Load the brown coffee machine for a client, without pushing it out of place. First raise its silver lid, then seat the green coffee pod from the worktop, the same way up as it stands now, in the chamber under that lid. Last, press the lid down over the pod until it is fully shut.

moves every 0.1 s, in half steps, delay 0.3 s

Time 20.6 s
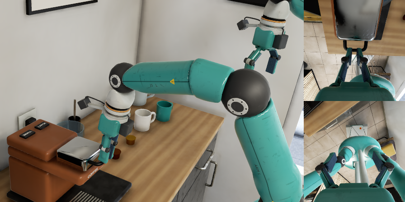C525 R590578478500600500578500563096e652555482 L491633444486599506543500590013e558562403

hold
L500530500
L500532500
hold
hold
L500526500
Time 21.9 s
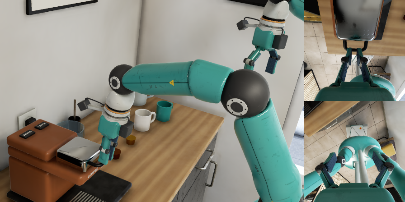C525 R589579479500600500578500563096e652555482 L491634444487599506543500590013e558562403

L545436479500500500540
L534456482501500498540
L523472487501500498536
L510486494
hold
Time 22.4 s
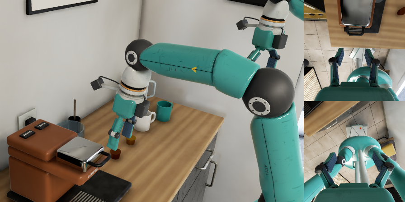C525 R589578478500600500578500563096e652555482 L500616440487599506543500590067e567558398

hold
hold
hold
hold
hold
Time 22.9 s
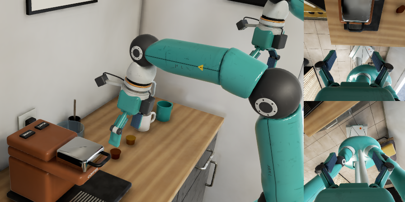C525 R589578478500600500578500563096e652555482 L502614439488599506543500590096e570557396

hold
hold
hold
hold
hold
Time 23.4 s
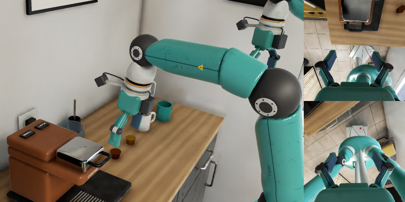C525 R589578478500600500578500563096e652555482 L502614438488599506543500590096e570557396

hold
hold
hold
hold
hold
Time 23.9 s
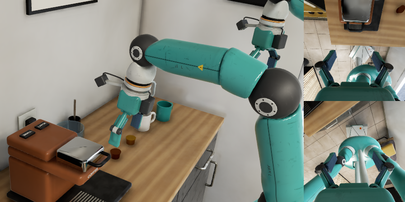C525 R589578478500600500578500563096e652555482 L502614438488599506543500590096e570557396

done
